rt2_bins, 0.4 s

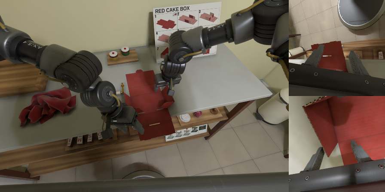R 563 -119 44, 23 5 -97, -19 98 1, 70. L 322 33 95, -16 -39 -91, 26 87 -42, 65. Base. Camera 123 -3 588, 59 -2 -81, -4 -100 0

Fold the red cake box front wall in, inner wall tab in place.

0 128 128 128 128 128 128 226 128 128 128 128 128 128 104 128 128 128
